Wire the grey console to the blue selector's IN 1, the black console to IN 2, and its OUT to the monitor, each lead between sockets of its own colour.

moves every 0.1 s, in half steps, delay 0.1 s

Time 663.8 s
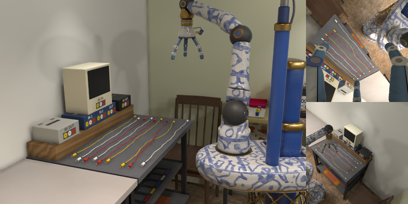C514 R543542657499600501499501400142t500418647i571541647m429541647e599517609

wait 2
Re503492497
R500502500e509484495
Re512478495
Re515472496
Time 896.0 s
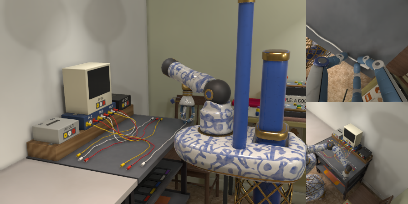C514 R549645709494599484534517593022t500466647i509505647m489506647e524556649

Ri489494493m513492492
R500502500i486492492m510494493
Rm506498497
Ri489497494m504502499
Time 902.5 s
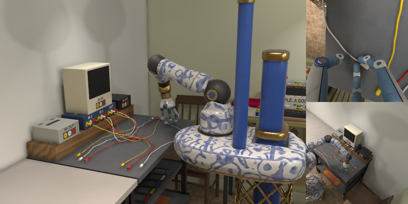C514 R524645698514598489424518563022t500466647i510506646m490505647e507549632

Rm500501500
Rm500502500
hold
Ri500500501m500503501
hold
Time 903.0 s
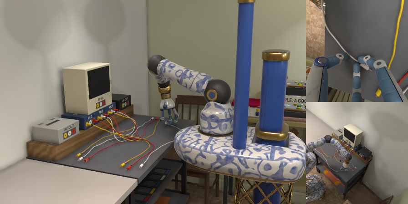C514 R524645698514598489424518563022t500466647i510506646m490506646e507549632

hold
Ri501501501
Ri502501501
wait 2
Ri487492492m513492492
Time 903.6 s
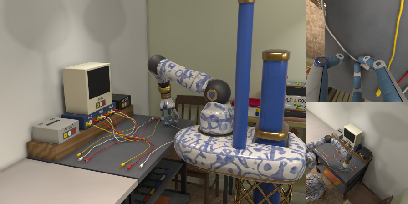C514 R524645698514598489424518563022t500466647i510506647m490506647e507549632

hold
Ri488493493m511493493
Ri491499496m508499496
Ri492501497m507501497
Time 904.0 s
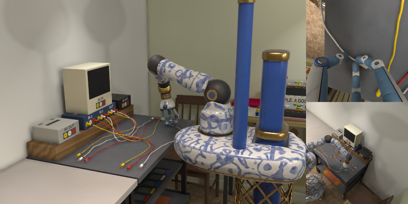C514 R524645698514598489424518563016t500466647i507500645m492501644e507549632

Ri493502497
hold
Rm507500497
Ri493500497
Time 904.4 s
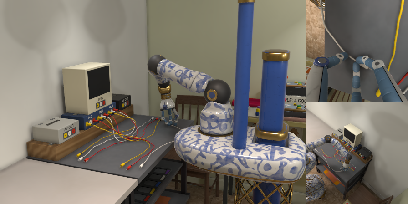C514 R524645698514598489424518563017t500466647i508502645m492502645e507549632

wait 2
Ri487495492m514494491
Ri486495491
Rm513495492
Ri487498493m512498493
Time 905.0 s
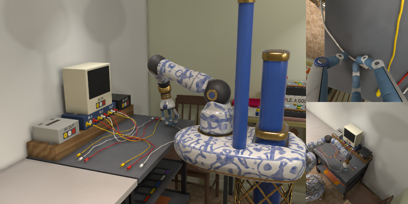C514 R524645698514598489424518563016t500466647i507499644m493500644e507549632

Ri488499494m512499494
Rm511499494
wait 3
R500480500501500502500
R502454499
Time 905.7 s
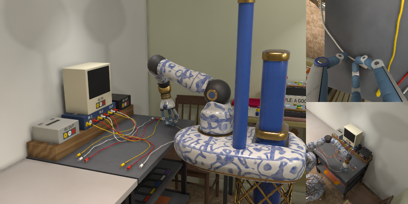C514 R524645698514598489424518563016t500466647i507499644m493500644e507548631

R502430499505498507500
R498414497508496512500
R483406483511494512500e506426452
R466410468512492514500e500426437
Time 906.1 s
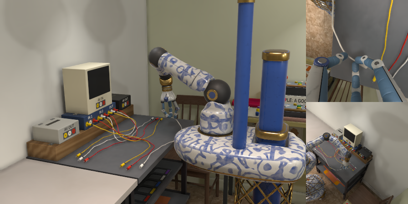C514 R524628697508600494422510562016t500466647i507499644m493500644e509534624

R449424455511492516500e501428427
R438440445511492516500e503436423
R429454440509492513500e504448422
R422462437505492511500e502460426
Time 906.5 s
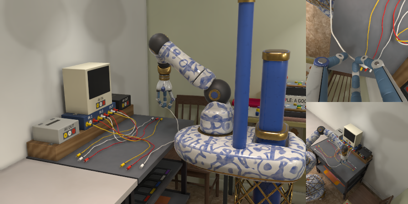C514 R511613687496600504418494557016t500466647i507499644m493500644e509519607

R420472436502492506500e497474432
R420480436501490502500e493484437
R419488435500490500500e490494444
R416494434498492501500e488500447
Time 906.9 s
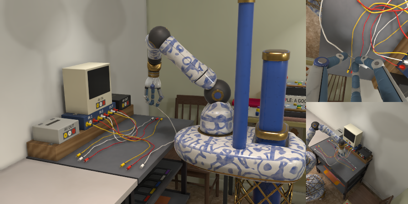C514 R493607672492599506414490551016t500466647i507499644m493500644e508515592

R416502434498492501500e488506450
R416508434498490501500e485510454
R417514436498490501500
R420520436500492500500
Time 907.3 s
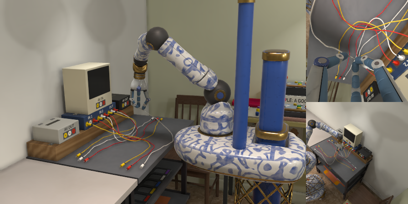C514 R475608657491599505411490545016t500466647i507499644m493500644e505517582

R418524438500492500500
R416526439498492501500e478530469
R415528444498494501500e473538472
R414530450500494500500
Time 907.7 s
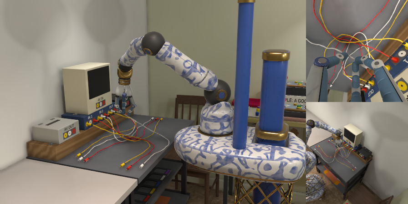C514 R456614644491600504409490540016t500466647i507499644m493500644e499524574

R418532466
R424534482
R440532500499500503500
R451528514
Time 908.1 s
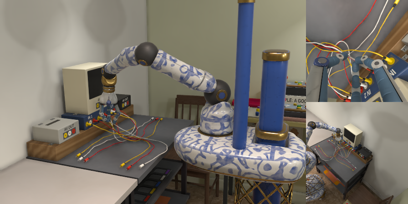C514 R439621637492600504408491538016t500466647i507499644m493500644e493534576

R464522518
R475516513
R488508508
hold
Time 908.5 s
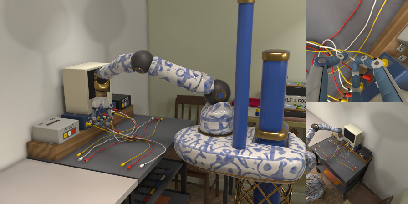C514 R432625639491600504408491538016t500466647i507499644m493500644e490540580

hold
hold
R500498500
hold
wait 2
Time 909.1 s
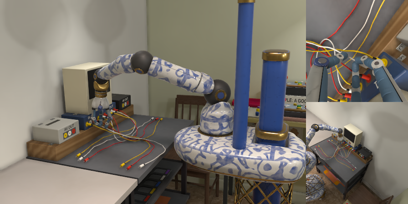C514 R432625640491599504408490538016t500466647i507499644m493500644e491539580

R495498503500502500500
R489496505500504500500
R486496507
R486498507
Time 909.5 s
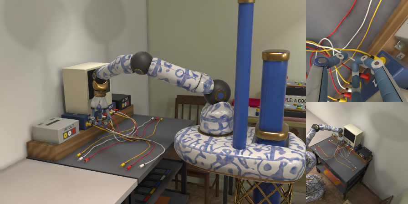C514 R430625641491600504409490540016t500466647i507499644m493500644e490541582

R489500505
R492500503501500502500
hold
hold
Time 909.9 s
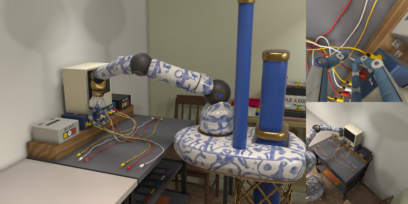C514 R428625641490599504409489540016t500466647i507499644m493499644e490542583

hold
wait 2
R498496501501500502500
R497494502503500505500e499498488
R496494501503500508500
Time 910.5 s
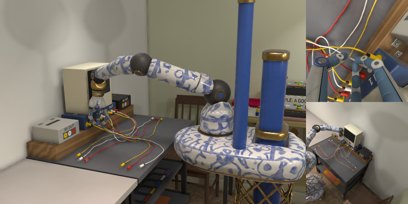C514 R428624641489599505409488540016t500466647i507498644m493499643e490542582

R497496499502502506500
R497496499
R498498501501500502500
hold
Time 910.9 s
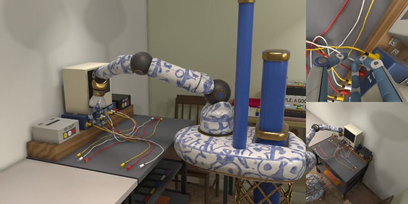C514 R427624641486599506410485540016t500466647i506497643m493498643e490540581

hold
hold
R496498501502500503500
R492496503504500509500
R488496504508500519500
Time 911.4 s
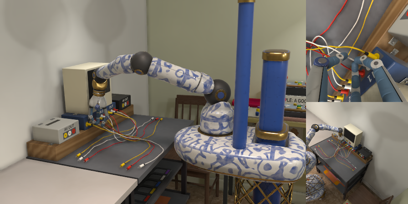C514 R427623641484598507410482540016t500466647i506497643m493498643e491539580

R486498505511500526500
R485498506513500530500
R483500507514500527500
R487502506509502516500i489505496m511505496
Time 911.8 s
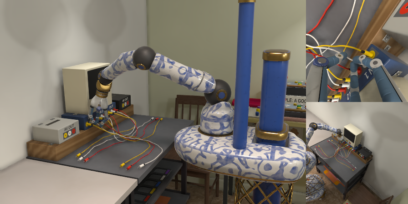C514 R424623642466593515415463538021t500464647i506493641m493494641e494532575

R491502504i489508498m510508498
R495500503499500498500
R500500500497500492500i490508498
R504500499494500485500i489506497m511506497
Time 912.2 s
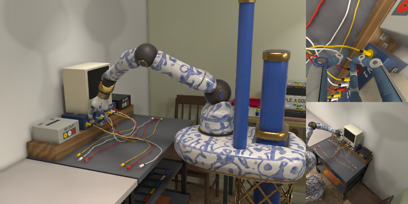C514 R424623642465592516416461538020t500464647i506494642m492495642e494532575

R506498498491500480500
R504500499493500486500
R503500501
hold
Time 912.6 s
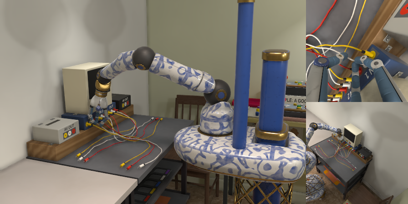C514 R426623642475596511412472539016t500466647i506499644m492500644e492535577

hold
Ri506503502m494503502
Ri508505502m492505502
Rm492504501
Ri508504501m494503501
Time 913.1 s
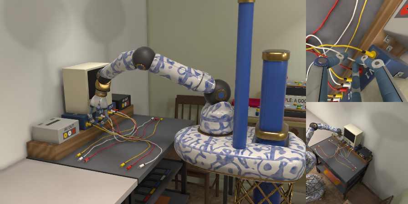C514 R426623642475596511412472539022t500466647i511502645m488503645e492535577

Ri500502501m501502501
Ri497502501m503501501
Rm505501501
Ri497501500
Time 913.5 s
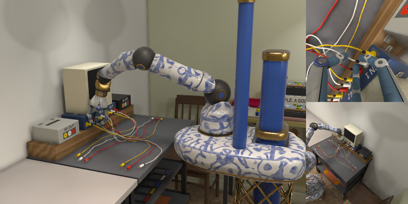C514 R426623642475596511412472539025t500466647i513505647m487505646e492535577

Ri497500500
Ri495501499m503500500
Ri494501499m504500499
Ri493501498m505500499
R500498500i492500498m506500498
R506486498i492500497m506500497
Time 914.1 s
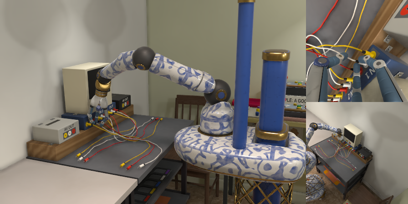C514 R426622642475596511412472539023t500466647i511506647m489506647e493535577

R513472498499500498500i492500496m507500496e508486490
R522462511499498498500e509484499
R528464527499498496500i504499501m497500501
R530478547
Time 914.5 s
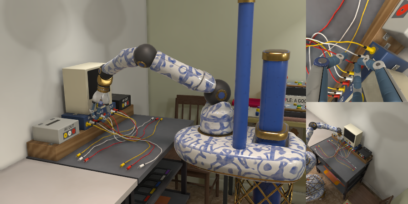C514 R431616644476597511412474539019t500466647i506506645m493506645e494531577

R522492546498500497500
R511498524
R502500506
hold
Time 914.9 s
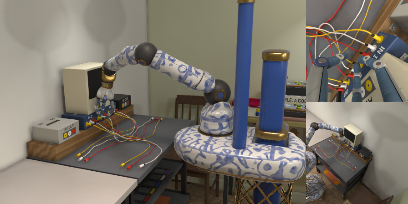C514 R433614650478597510411476539021t500466647i510505647m490506646e495531582

R500500500
R502500503
R507498517
R512502531499500498500
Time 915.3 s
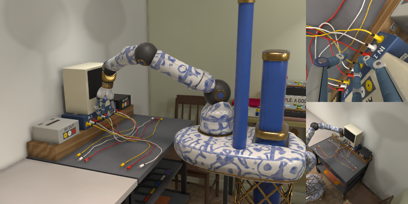C514 R434614652478597510411476539022t500466647i510505647m490506646e495531583

R512512535499498498500
R508520533
R500526522499498498500
R495530511
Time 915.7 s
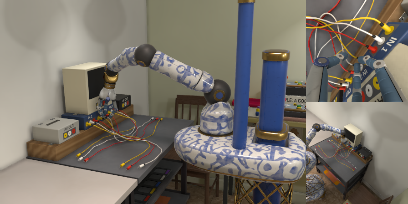C514 R436619659479597509410477538022t500466647i510505647m490506646e494534589

R495526503
R497518502
R498510501
Ri500501500
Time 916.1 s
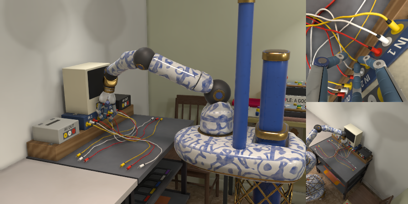C514 R435623659479597508410478538022t500466647i510505647m490506646e493537591

Ri500502500
Ri500502500
Ri500503500
hold
Ri500503501
Ri500502501
Ri501501501m512493493
Ri488493492m513493492
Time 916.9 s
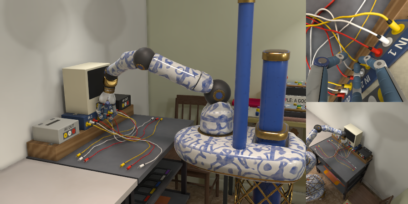C514 R435623659479597508410478538021t500466647i510506647m491505646e493537591

Ri487492492m513493492
Rm513493491
hold
Ri489496494m513495491
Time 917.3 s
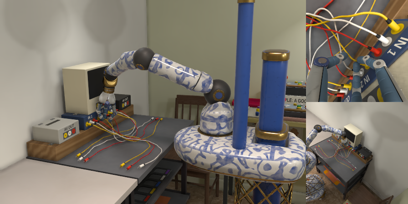C514 R434623659479597509410477538017t500466647i509503645m494502643e492537591

hold
Ri488496494m512496492
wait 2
R498500501502500503500
R492500503505500511500
R489500502507500517500e505486487
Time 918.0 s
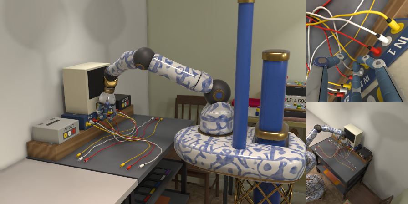C514 R433623660475596510411473537017t500465647i509501645m494499642e493536590

R489502505510500522500
R487504506510500525500
R487502506509500523500
R487502506507500514500i489504496m512503495
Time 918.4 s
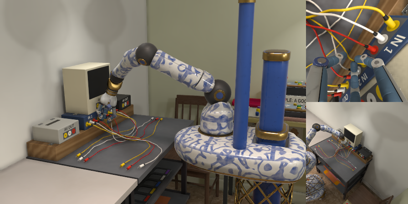C514 R432623660460590516417457535021t500463647i509495643m494493640e496531589

Ri489506497m511506496
Ri489507498
Rm511507497
R491502504
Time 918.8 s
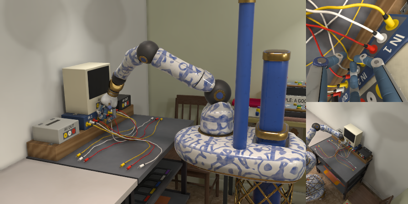C514 R432623660458589518418455534022t500463647i509494642m494493640e496530588

Ri489508498
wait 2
R497502502497500492500
R503500498493500486500
R507498495490500478500
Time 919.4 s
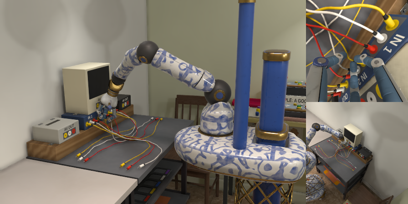C514 R432623660462591516416459535020t500464647i509496643m494495641e495531588

R509498496489500474500
R506498498492502481500
Ri489499495m512499494
R503500501m512497493
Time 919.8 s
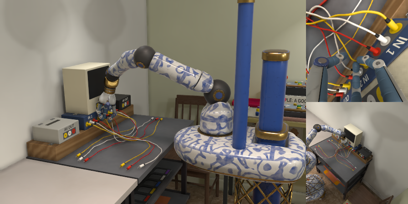C514 R434623659476596510411474538017t500466647i509503645m494501643e493536590

hold
hold
hold
Ri503502500m492504502
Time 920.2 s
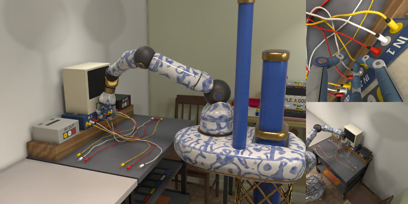C514 R434623659476596510411474538017t500466647i509503645m494501643e493536590

Ri504502500
Ri505503500m493504501
Ri503502500m495503501
Ri499501501m500501501
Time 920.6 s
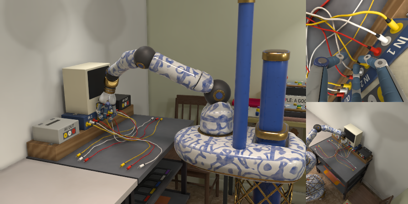C514 R434623659476596510411474538026t500466647i513506645m486506645e493536590

Rm502500502
Ri497500501m504500502
Rm503500501
Ri498500500
Ri497500500
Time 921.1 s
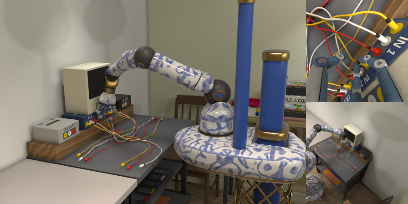C514 R434623659476596510411474538023t500466647i511506647m489506647e493536590

Ri496500500m502500499
Ri495500499m503500499
R502498499i495500499m504499499
R506486498i495500498m505499498
R513472498i496500497m506499498
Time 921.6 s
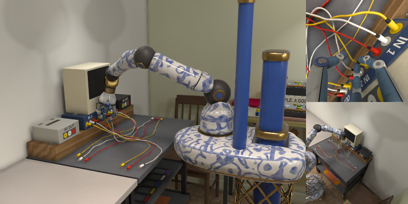C514 R434622659476596510411474538022t500466647i509506647m489506647e494534590

R521464505501500497500i498500497m503500499e508482494
R522464519499500496500i502500500m499500501e506490505
R522476536i503500501m497501501e504498524
R514490531
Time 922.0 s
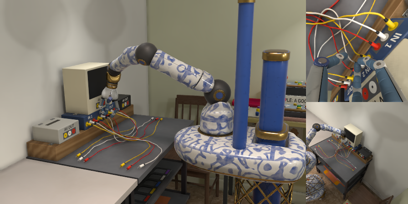C514 R439615662477597510411475538019t500466647i508506645m492505646e495532591

Ri502500501
R500500500
hold
R505498511
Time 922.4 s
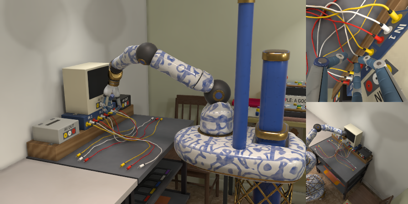C514 R440615665477597510411475538022t500466647i510506646m490506646e495532592

R509498523499500498500
R508506533
R508516536499500498500
R504524527
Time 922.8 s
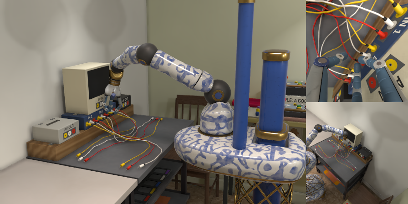C514 R441616670478597509410476538022t500466647i510506646m490506646e495534598

R497528514499500498500
R495528506
R494524502
R497514499
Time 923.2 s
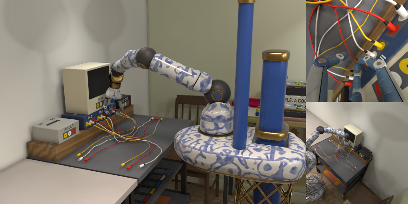C514 R441622673480598508410478538022t500466647i510506646m490506646e494539601

hold
hold
Rm499500501
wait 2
Ri488493493m507496498
Ri487493492m513493492
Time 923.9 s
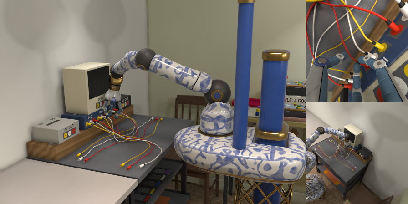C514 R441623673479597508410478538021t500466647i509505646m490505647e494539601

Ri487493492m513493492
Ri487494491m513494492
hold
hold
hold
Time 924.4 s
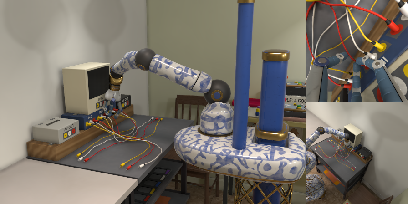C514 R440623673479597509410478538017t500466647i506502644m491503646e494539601

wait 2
R498500501502500503500
R493500505505500511500
R491500504507500517500
R489502505510498522500e506480488
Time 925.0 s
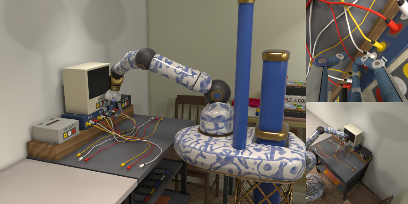C514 R439623674474596511412472538017t500466647i506498643m491500645e495537600

R486502505511500524500
R486502505510500522500
R489504505506500515500i487503495m512504496
Ri488505496m512506497
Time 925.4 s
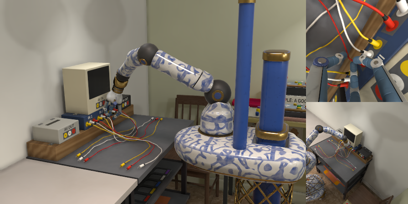C514 R438623674459590517417456535021t500464647i506493640m491494643e497532599

R491502504i488506496
hold
hold
R498502501498500494500
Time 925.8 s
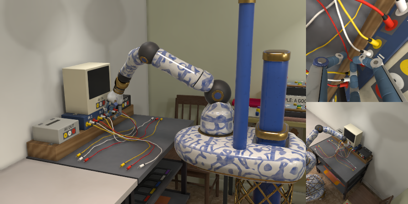C514 R438623674458589517418455535021t500464647i506493640m491494643e497532599

R503500498494500485500
R507498495489498476500
R508496497489500474500
R507498500494500480500
